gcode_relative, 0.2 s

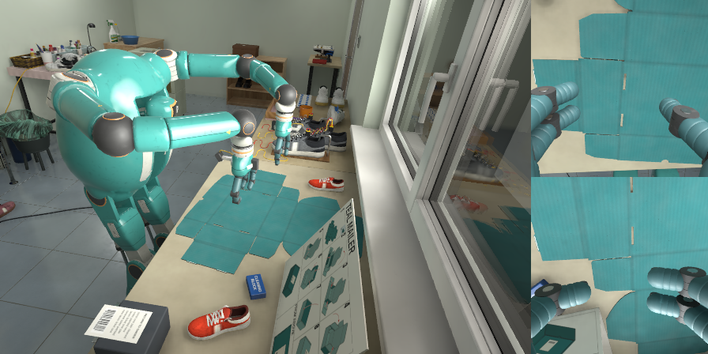R 518 -163 945, 0 10 -99, 0 99 10, 44, tips 0 -32 132, 12 29 130, -12 29 130. L 550 149 940, 0 1 -100, 1 -100 -1, 71, tips 0 45 146, 12 -43 147, -12 -43 147. Base. Camera 800 -933 1476, -23 84 -49, 95 30 6

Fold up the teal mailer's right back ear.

T1 G91 G1 X17.4 Y-5.9 Z-28.4 A0.4 B0.3 C0.0 S43.4
T1 M100 (thumb) 0.0 -6.3 0.2
T1 M100 (index) 0.0 5.7 1.8
T1 M100 (middle) 0.0 5.7 1.8
T2 G91 G1 X9.1 Y-9.3 Z-29.3
